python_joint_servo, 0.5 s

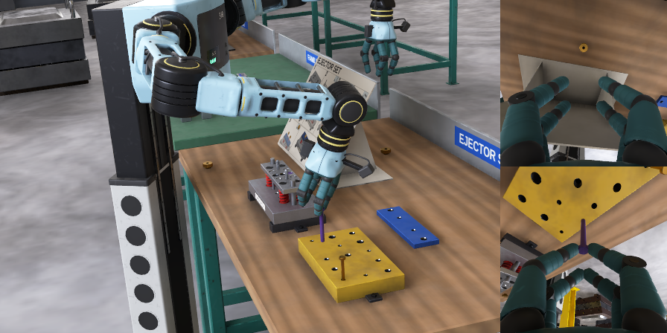R joints 79 64 -92 95 -84 93 -52, 409 -331 960, -33 5 -94, -15 -99 0, 8, tips 19 -12 130, 19 12 130, -19 6 128, -19 -6 128. L joints 99 70 -96 98 -82 94 -22, 459 357 1071, -7 -5 -100, 65 -76 0, 36, tips 19 26 131, 19 -26 131, -19 -26 131, -19 26 131. Torso joints 777. Base. Camera 702 -1615 1521, -29 90 -34, 96 28 -8
right.servo_j([1.371, 1.125, -1.610, 1.653, -1.458, 1.626, -0.901])
right.gripper.move(0.008)
right.move_thumb(0.019, -0.012, 0.130)
right.move_index(0.019, 0.012, 0.130)
right.move_middle(-0.019, 0.006, 0.128)
right.move_ring(-0.019, -0.006, 0.128)
left.servo_j([1.730, 1.226, -1.683, 1.707, -1.436, 1.633, -0.380])
left.gripper.move(0.036)
left.move_thumb(0.019, 0.026, 0.131)
left.move_index(0.019, -0.026, 0.131)
left.move_middle(-0.019, -0.026, 0.131)
left.move_ring(-0.019, 0.026, 0.131)
torso.move(0.777)
base.move(0.000, 0.000, 0.000)

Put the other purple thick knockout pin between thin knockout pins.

right.servo_j([1.457, 0.956, -1.611, 2.107, -1.487, 1.772, -0.943])
right.gripper.move(0.000)
right.move_thumb(0.019, -0.005, 0.127)
right.move_index(0.019, -0.002, 0.125)
right.move_middle(-0.019, -0.002, 0.125)
right.move_ring(-0.019, 0.002, 0.124)
left.servo_j([1.728, 1.226, -1.684, 1.707, -1.437, 1.630, -0.380])
left.gripper.move(0.035)
left.move_thumb(0.019, 0.026, 0.132)
left.move_middle(-0.019, -0.026, 0.132)
torso.move(0.778)
